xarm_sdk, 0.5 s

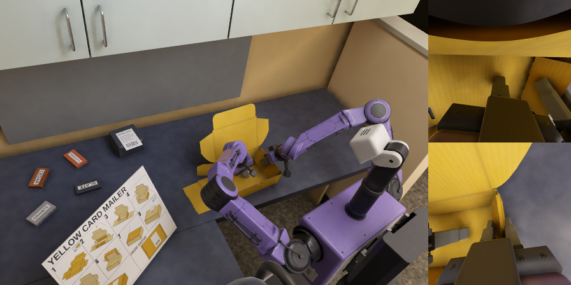R 494 -73 51, 51 0 -86, -7 -100 -4, 25. L 498 32 17, -5 -43 -90, -13 -89 43, 0. Base. Camera -154 815 1188, 53 -47 -71, -57 -81 11
right.set_servo_cartesian([493.8, -73.0, 50.6, -177.5, -30.3, -5.4])
right.set_gripper_position(224)
left.set_servo_cartesian([497.6, 31.6, 17.4, 154.7, -0.9, -8.1])
left.set_gripper_position(0)
base.move(0.0, 0.0, 0.0)

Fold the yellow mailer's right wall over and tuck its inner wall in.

right.set_servo_cartesian([500.4, -82.8, 17.3, -180.0, -29.9, -4.9])
right.set_gripper_position(105)
left.set_servo_cartesian([498.2, 29.4, 12.4, 155.0, -0.1, -8.3])
left.set_gripper_position(3)
base.move(0.1, 0.0, 0.0)
